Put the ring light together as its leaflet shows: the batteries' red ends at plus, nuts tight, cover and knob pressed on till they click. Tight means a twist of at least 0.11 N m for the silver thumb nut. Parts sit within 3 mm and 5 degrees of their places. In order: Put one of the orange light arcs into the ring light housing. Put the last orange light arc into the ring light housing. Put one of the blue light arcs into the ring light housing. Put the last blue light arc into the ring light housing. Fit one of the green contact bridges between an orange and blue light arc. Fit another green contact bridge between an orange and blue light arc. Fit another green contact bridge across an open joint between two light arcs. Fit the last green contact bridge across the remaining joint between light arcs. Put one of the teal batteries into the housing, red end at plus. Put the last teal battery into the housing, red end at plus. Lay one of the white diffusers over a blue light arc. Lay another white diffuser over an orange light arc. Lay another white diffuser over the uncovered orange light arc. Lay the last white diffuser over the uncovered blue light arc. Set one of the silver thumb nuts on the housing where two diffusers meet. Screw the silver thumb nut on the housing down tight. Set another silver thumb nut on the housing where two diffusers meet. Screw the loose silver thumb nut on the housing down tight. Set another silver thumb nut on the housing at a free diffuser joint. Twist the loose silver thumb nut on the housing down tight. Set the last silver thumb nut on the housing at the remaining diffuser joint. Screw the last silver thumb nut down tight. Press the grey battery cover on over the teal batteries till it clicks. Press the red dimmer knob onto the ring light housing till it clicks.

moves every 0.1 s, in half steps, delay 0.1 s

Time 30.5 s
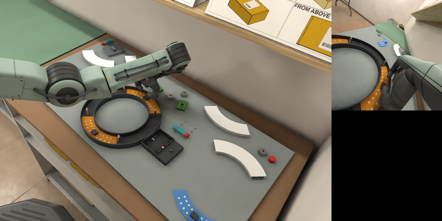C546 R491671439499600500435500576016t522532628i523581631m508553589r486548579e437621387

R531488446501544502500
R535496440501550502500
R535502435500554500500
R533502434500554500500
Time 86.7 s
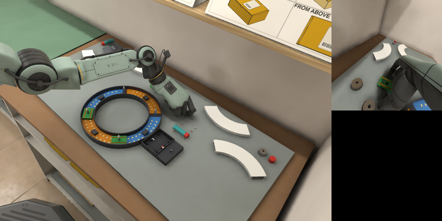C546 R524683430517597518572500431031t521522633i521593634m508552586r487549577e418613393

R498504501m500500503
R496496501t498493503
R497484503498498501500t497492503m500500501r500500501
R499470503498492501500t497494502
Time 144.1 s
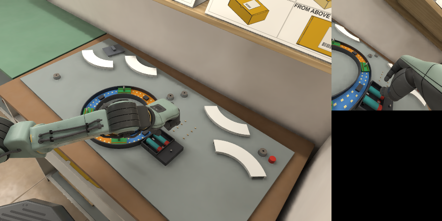C546 R505664391514598517566478571013t519534649i521579650m508553590r487549579e398636354

R481498580504500509500t500489500i499511500
R475500604502500512500t500489500i499511500
R472500618503500514500t500491500i499508500
R472498624503498514500
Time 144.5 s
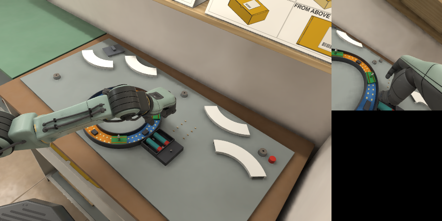C546 R501664410506598519568482571033t519520649i519593650m508552590r487549579e398636361

R470500625503498514500
R470500623504498516500
R471498622504498516500
R472498624505498513500
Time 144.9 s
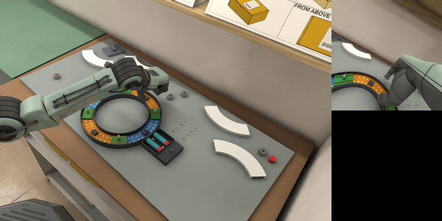C546 R494664438494598521569489572038t519517649i519595650m508552590r487549579e402632373

R470500625505498513500
R470500623505498513500
R471500622505498513500
R473500619505498513500
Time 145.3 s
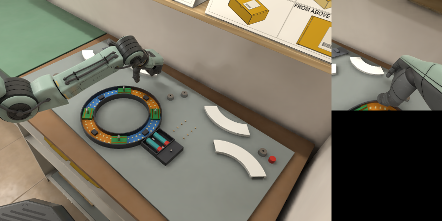C546 R487664463484596523569494573038t519517649i519595650m508552590r487549579e406627382

R475502610505498513500
R478512590504500511500
R484524566503500507500
R493532537
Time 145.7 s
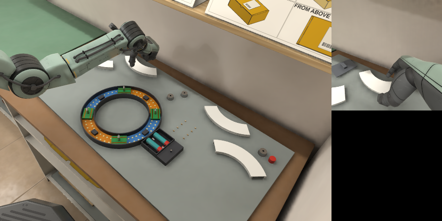C546 R481666489473593525568500574038t519517649i519595650m508552590r487549579e411615398

R499532513
R501522502502500499500
R502510499
R502504499
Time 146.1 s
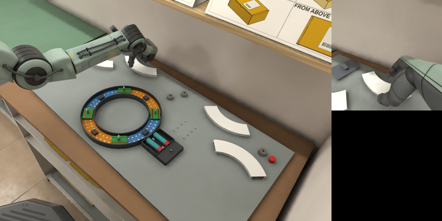C546 R480672492472593525567500574038t519517649i519595650m508552590r487549579e412614399

hold
hold
hold
R499508498
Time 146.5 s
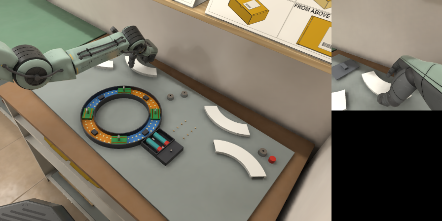C546 R480672492472593525567500574038t519517649i519595650m508552590r487549579e412614399

R499518498
R500528500
R502530499
R502522499
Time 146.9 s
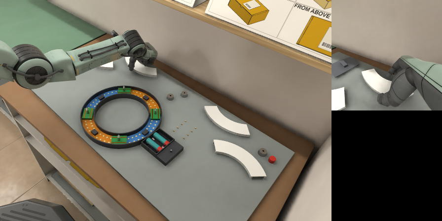C546 R480678492472593525567500574038t519517649i519595650m508552590r487549579e412613399

R500510500
hold
hold
hold
hold
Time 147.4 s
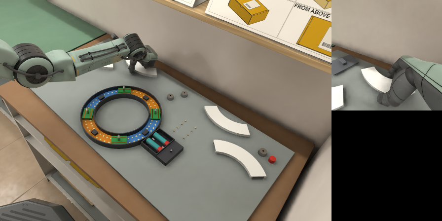C546 R480679492472593525567500574038t519517649i519595650m508552590r487549579e413613399

Rt500506500i500496500
Rt500507500i500494500
Ri500494500
Rt500505500i500493500
Rt500505500i501493500
